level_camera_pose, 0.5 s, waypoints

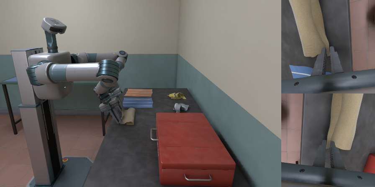R -155 604 1214, 44 90 3, 90 -44 -3, 12. L -155 605 1428, 43 90 -7, -90 43 3, 12. Base. Camera 625, 0 31 95, 100 1 0
R461651553544590503590456497012 L461651607543590493410543503012 B500500500

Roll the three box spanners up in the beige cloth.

R458651554544590503590456497012 L458651607543590493410544503012
